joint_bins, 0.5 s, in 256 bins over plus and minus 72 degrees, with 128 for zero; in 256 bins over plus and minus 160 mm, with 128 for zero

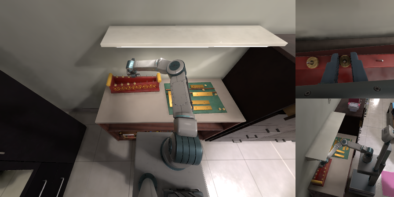R joints 6 75 65 77 81 -59 74, 724 282 112, 50 2 -86, 5 -100 0, 20. Torso joints 535. Base. Camera -5 151 775, 57 0 -82, 1 -100 0

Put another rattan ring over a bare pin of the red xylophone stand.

128 128 128 128 128 128 128 73 128 128 128 128
